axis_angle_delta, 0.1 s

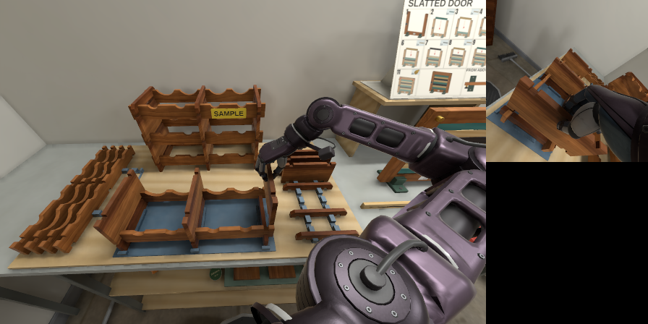R 307 -328 1005, 0 0 -100, 65 76 0, 6, tips 13 30 104, 20 49 105, 5 49 105, -9 36 47, -18 35 43. Base. Head -42 42. Camera 112 -59 1350, 56 -49 -67, -66 -75 0

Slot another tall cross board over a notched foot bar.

position: -0.5 1.4 -0.8; rotation: -0.27 -0.14 0.95 0.9; gripper: 0.0; thumb: 0.3 2.3 -1.1; index: -0.2 -1.2 -0.5; middle: 0.0 -1.1 -0.6; ring: 0.0 0.0 0.0; little: 0.1 -0.1 0.1
base: 0.0 0.0 0.0
